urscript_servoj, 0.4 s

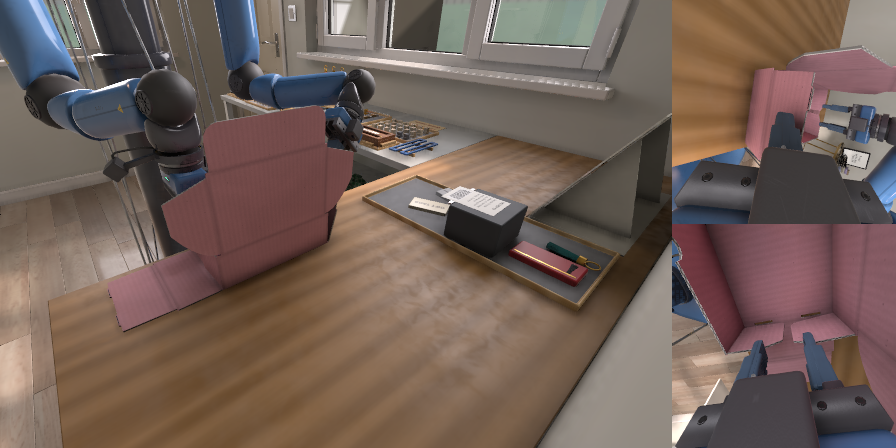R joints -21 5 98 -1 -106 -69, 434 -85 842, -3 -3 -100, 100 -1 -3, 46. L joints 27 -6 103 53 -95 -11, 442 201 890, 35 -71 -61, -1 -65 76, 0. Torso joints 720. Base. Camera 963 -205 1158, -66 54 -53, 64 77 0
servoj([-0.3620, 0.0922, 1.7121, -0.0162, -1.8468, -1.1984]) # right
rq_move(130) # right
servoj([0.4667, -0.0998, 1.8053, 0.9219, -1.6655, -0.1963]) # left
rq_move(255) # left
set_torso([0.720])
set_base([0.000, 0.000, 0.0000])

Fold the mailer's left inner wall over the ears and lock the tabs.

servoj([-0.3597, 0.0928, 1.6892, -0.0144, -1.8316, -1.2003]) # right
rq_move(127) # right
servoj([0.2769, -0.1696, 1.9299, 0.7750, -1.4987, -0.0839]) # left
rq_move(201) # left
set_base([0.000, 0.000, -0.0001])
